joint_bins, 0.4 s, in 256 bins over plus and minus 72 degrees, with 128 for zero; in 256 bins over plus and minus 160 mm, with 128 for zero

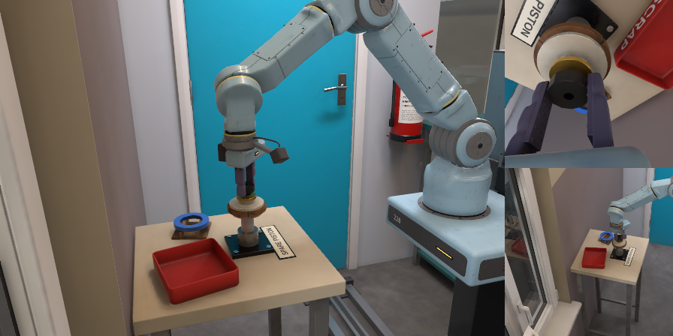R joints 2 36 12 89 -26 66 32, 615 52 139, 0 0 -100, 62 78 0, 34. Torso joints 512. Camera 774 805 442, -22 -92 -32, -97 25 -4

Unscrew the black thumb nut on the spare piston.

140 127 147 134 115 127 52 87 128
